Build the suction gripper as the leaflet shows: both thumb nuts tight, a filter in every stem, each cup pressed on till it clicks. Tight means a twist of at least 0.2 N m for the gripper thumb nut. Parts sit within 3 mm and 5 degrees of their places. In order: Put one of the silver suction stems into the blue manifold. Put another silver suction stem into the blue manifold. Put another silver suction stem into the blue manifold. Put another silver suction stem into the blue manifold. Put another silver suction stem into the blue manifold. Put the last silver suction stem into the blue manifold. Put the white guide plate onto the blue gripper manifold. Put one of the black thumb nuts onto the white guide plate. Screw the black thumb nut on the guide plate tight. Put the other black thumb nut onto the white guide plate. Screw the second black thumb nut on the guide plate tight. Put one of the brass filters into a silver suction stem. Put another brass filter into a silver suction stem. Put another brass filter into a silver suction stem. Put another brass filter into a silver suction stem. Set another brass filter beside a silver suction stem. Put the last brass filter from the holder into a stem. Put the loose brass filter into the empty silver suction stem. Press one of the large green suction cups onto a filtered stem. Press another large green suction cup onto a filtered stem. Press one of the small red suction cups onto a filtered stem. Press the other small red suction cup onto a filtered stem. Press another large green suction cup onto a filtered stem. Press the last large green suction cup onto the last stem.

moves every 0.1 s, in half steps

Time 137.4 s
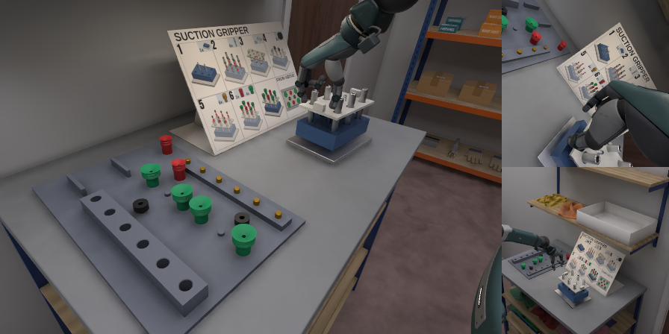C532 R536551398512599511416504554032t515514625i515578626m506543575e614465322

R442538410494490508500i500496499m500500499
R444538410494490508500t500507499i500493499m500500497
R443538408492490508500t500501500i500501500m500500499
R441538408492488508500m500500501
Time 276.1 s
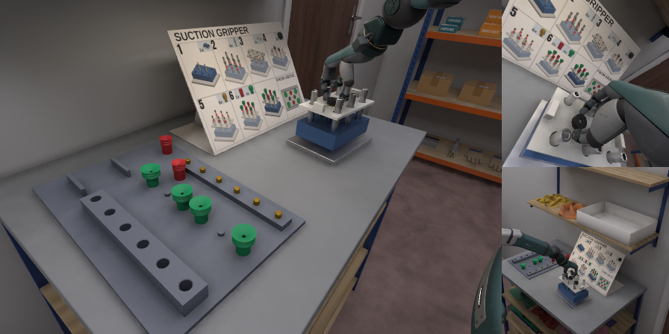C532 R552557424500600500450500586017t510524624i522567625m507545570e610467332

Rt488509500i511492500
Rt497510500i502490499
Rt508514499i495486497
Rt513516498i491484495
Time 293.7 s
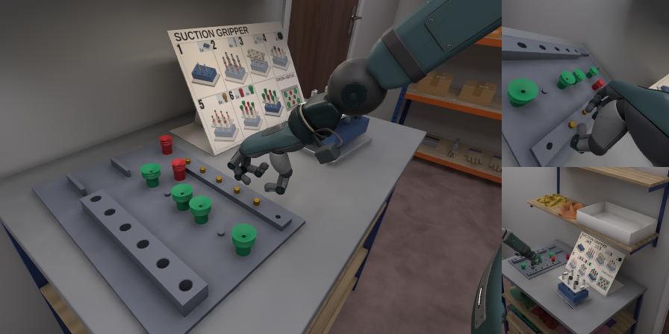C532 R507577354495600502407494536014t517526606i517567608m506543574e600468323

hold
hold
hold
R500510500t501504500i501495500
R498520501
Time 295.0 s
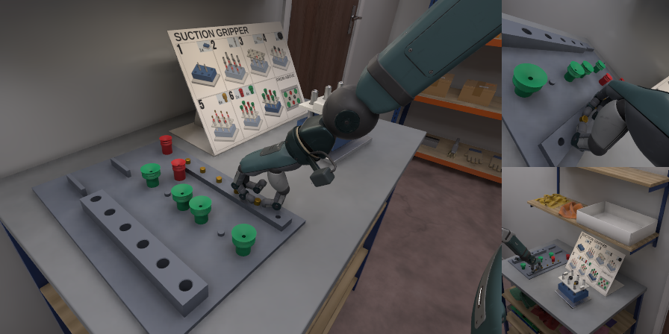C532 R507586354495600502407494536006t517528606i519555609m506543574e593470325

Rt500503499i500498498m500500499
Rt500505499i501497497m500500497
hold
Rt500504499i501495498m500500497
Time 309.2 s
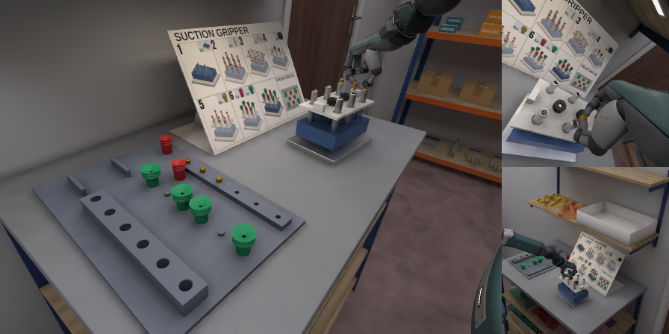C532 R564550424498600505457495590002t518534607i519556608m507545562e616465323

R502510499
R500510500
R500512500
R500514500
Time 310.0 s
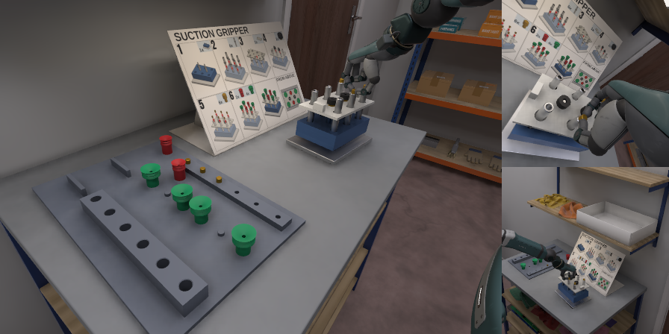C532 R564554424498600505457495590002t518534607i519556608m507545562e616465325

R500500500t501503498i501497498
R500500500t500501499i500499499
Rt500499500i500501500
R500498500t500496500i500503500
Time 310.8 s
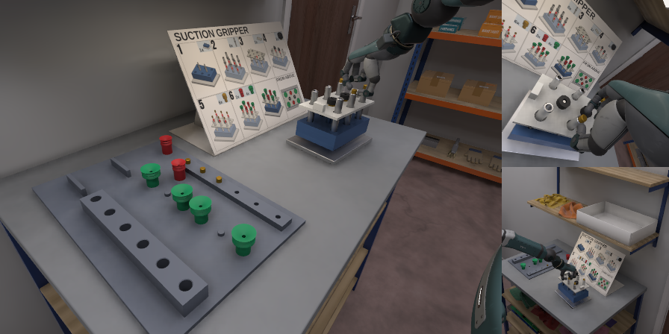C532 R564554424498600505457495590015t517525607i517567608m507544566e616465325

Rt500501499m499500506
R500496500m500500505
R500490500m500500503
R500480500m500500502
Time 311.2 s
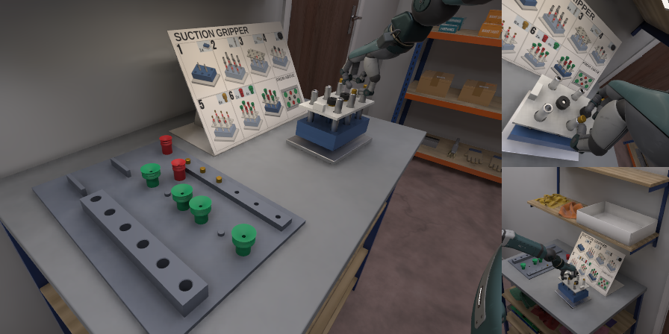C532 R564553424498600505457495590015t517526606i517568608m506543573e616465324

R497476497
R486480487500496500500
R471488477500492500500
R453498465500486500500
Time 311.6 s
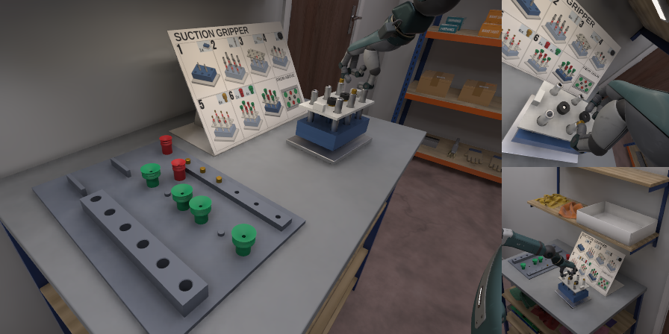C532 R562549422498600505455495589014t517526606i517568608m506544574e617465322

R437508453500482500500
R424518444500478500500
R414524439500476500500
R410528436500474500500
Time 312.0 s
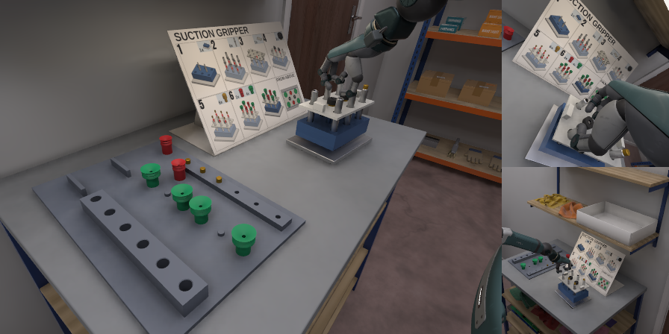C532 R550551413497600505444495582014t517526606i517568608m506544574e615465322

R409532434498476501500
R410536436499476502500
R408538436501476502500
R408538436501476502500
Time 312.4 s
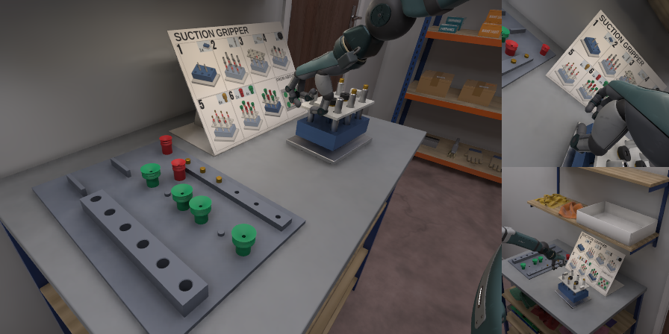C532 R530559399497600504429495570014t517526606i517568608m506544574e610466325

R410538436498478501500
R411538435498478501500
R409536434501478502500
R409534434501478502500
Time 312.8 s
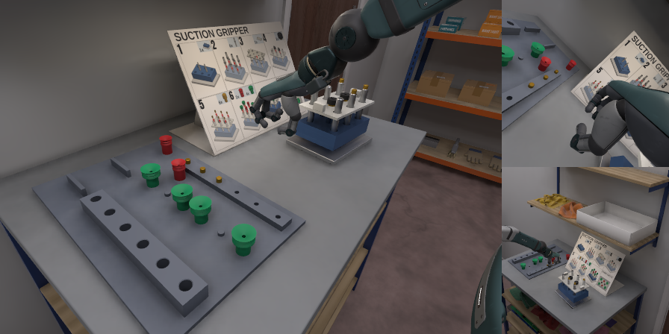C532 R512566387496600503418495557014t517526606i517568608m506544574e601468328

R410534436501480502500
R417532440498482501500
R427528446498484501500
R442522456501488502500
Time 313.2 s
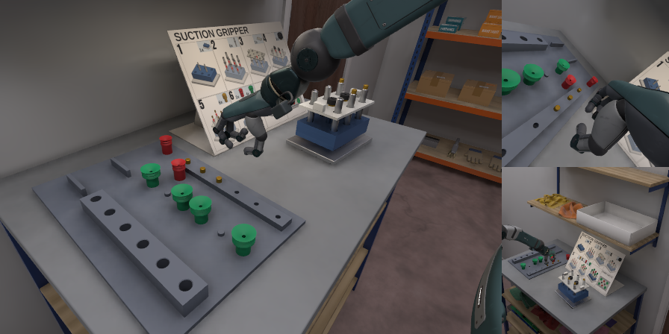C532 R496573376496600502411495546014t517526606i517568608m506544574e590472331

R455520467501490502500
R471518477
R481514484500496500500
R489512491
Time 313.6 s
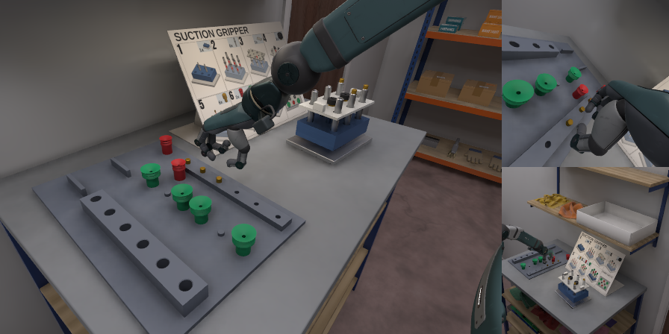C532 R489576371496600502409495541014t517526606i517568608m506544574e585474331

R494508493
R497506497
hold
R500500500
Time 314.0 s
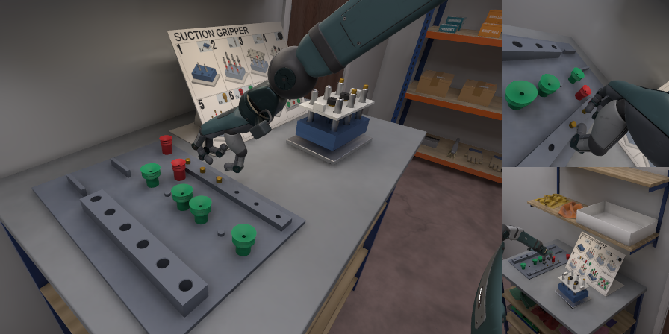C532 R488578370495600502409495541014t517526606i517568608m506544574e584475331

hold
R500500500t500505500i500495500
R501510502
R501522502i500495500
R500532500i501495500
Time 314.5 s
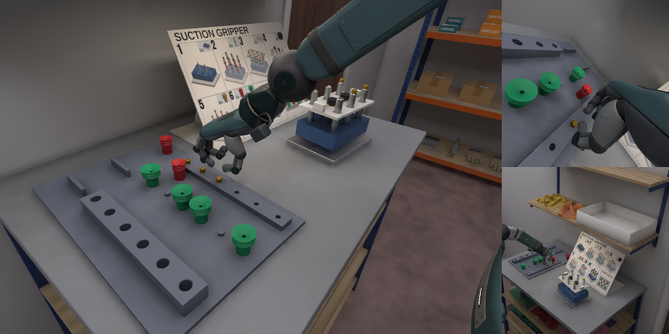C532 R488580370495600502409495541008t517531606i518563608m506544574e583476332

R500536500i501495500
R500528500501500502500t501502500i501495500
R500520500t500503500i500495500
R500510500t500503500i500495500
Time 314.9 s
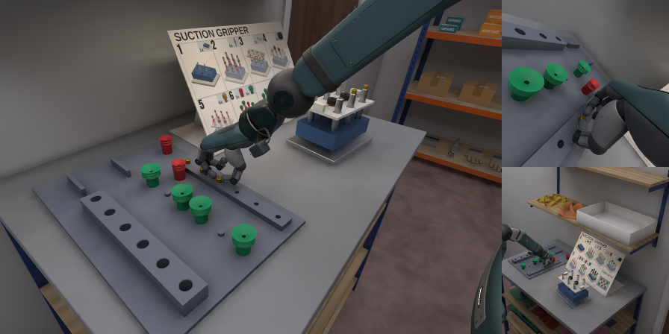C532 R488586370495600503409494541003t518533607i519558608m506544574e580477333

Ri500497500
Rt500500499i500498498
Rt501503498i501496497m500500497
hold
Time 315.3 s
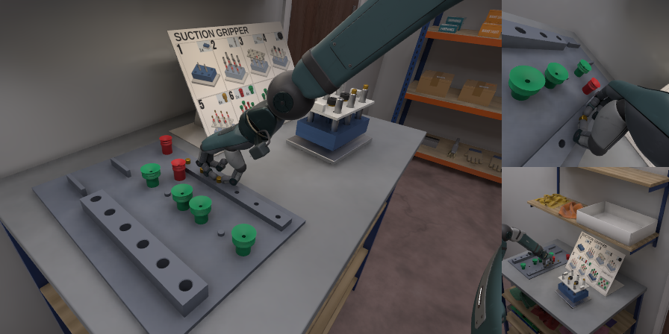C532 R488586370495600503409494541002t518533606i519556608m506544573e579478333

Rt501504498i501495498m500500497
R500498500m500500497
R500492500t500503499m500500497
R501484502m500500497
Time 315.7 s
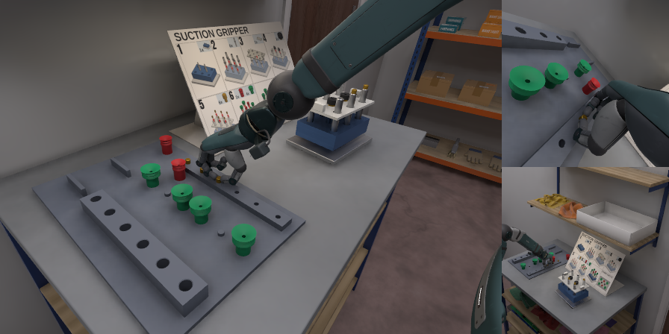C532 R488586370495600503409494541001t518534606i519556608m506544569e580477333

R505472505500502500500
R511466509m500500497
R526462526500506500500
R541460543500512500500
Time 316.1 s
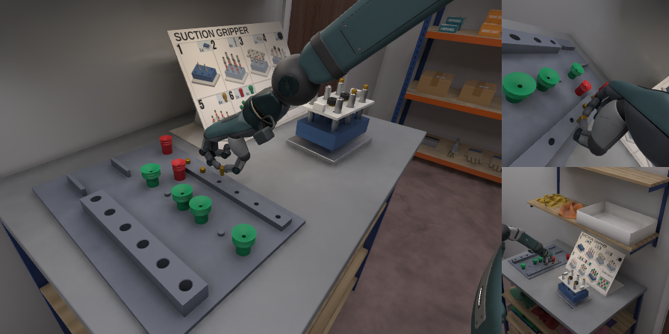C532 R491579373495600503410494543001t518534606i519556608m506544566e584475332

R556460559500516500500m500500497
R567460571499520498500
R573458577499522498500
R574458579500522500500m500501499
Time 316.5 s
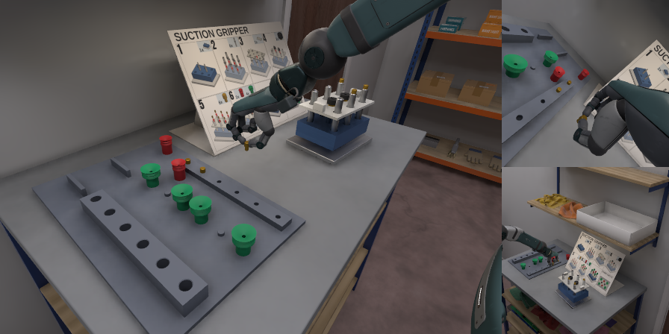C532 R503571386495600503416495555001t518534606i519556608m506544563e594471332

R574456581500522500500
R576454580499522498500
R576452579499522498500
R574450579502522499500
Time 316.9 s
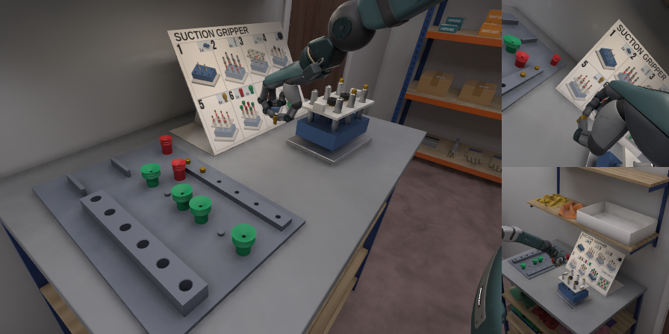C532 R518562401496600503426495567002t518534606i519556608m506545563e602468331

R574450579502522499500
R576452579501522498500
R577456582499522498500
R577464582500522500500
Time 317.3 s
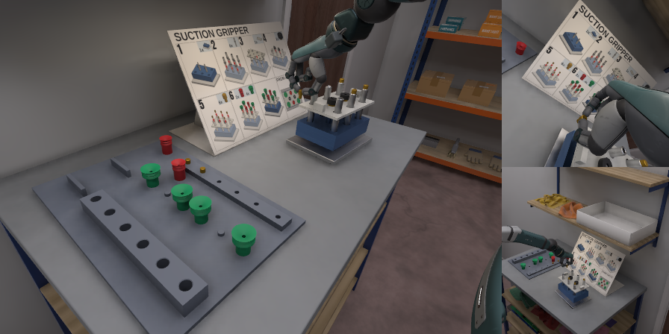C532 R533552416496600504437495578002t518534606i519556608m506545563e607467331

R576476579502522499500
R570486572502520499500
R558492561499516498500
R546496547499512498500
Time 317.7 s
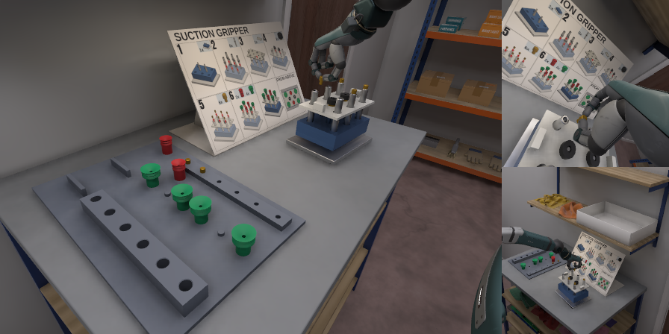C532 R546548430497600504449495586002t518534606i519556608m506545563e609468334

R534498534502508499500
R525502524502506499500
R517504516
R509502510
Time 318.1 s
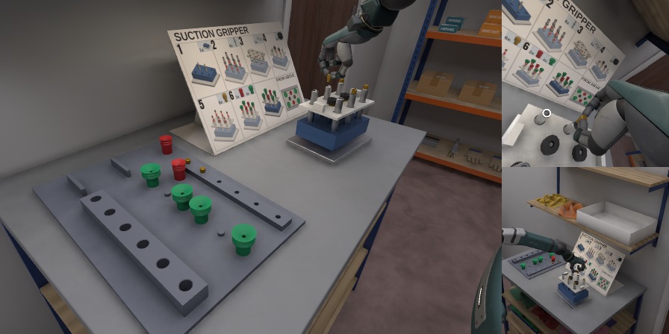C532 R551548436497600505453495588002t518534606i519556608m506545563e609468336

R505500505
R502500501500502500500
hold
hold
